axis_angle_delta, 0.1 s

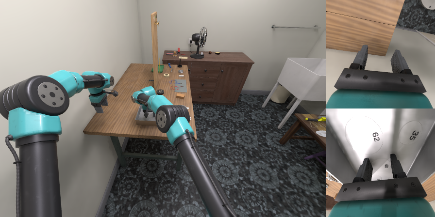R 816 16 16, 3 0 -100, 3 100 0, 47. L 741 300 166, 1 0 -100, -98 18 -1, 60. Camera 55 -8 692, 77 -7 -63, -10 -100 0

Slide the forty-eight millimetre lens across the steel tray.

right position: -0.1 0.0 -0.1; rotation: 0.19 -0.62 -0.76 0.1; gripper: 6.3
left position: 0.0 0.0 0.0
